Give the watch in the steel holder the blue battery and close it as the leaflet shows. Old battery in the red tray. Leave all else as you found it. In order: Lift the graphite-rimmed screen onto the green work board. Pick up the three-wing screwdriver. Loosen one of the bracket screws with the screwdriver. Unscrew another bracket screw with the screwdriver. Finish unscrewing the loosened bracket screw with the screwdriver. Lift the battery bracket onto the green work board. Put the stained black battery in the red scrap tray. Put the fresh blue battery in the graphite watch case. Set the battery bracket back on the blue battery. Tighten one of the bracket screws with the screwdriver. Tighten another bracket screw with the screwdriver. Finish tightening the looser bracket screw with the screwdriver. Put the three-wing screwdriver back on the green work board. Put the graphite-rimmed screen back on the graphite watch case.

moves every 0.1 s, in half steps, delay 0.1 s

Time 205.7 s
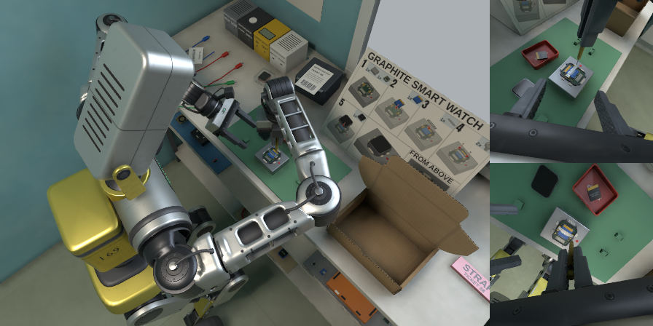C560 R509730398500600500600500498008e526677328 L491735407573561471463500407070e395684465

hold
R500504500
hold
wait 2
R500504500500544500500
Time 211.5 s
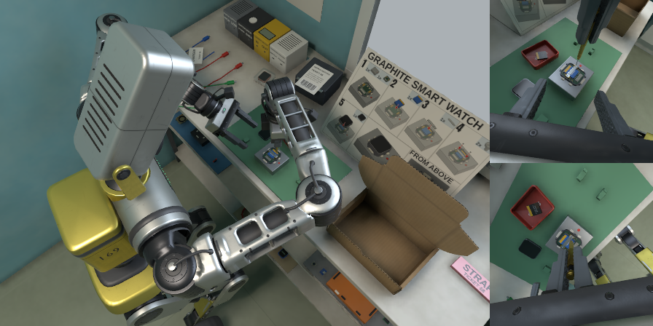C560 R510730397500600500515500401008e526675327 L491735407573561471463500407070e395684465

R499500502500392500500
R500500500500392500500
R499500502500390500500
R499500502500390500500
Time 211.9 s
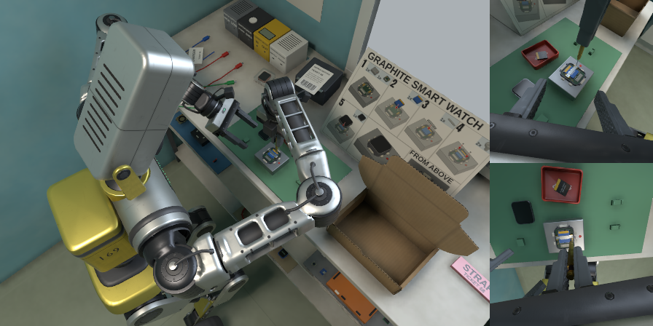C560 R510730398500600500581500442008e526677327 L491735407573561471463500407070e394684465

R497500501498400499500
R500500500500436500500
R500500500500476500500
hold
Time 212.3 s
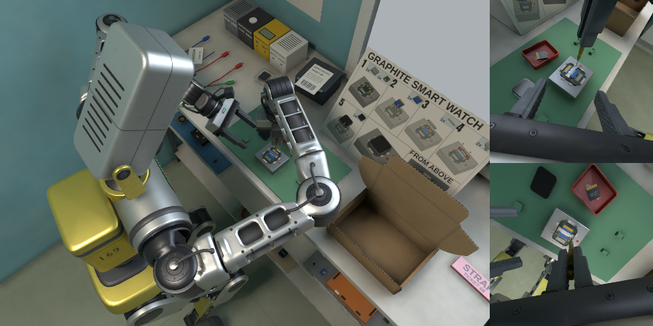C560 R509730398500600500600500497008e526678328 L491735407573561471463500407070e394684465

hold
R500500500500500500500
R501502498
R501506498
R500508500
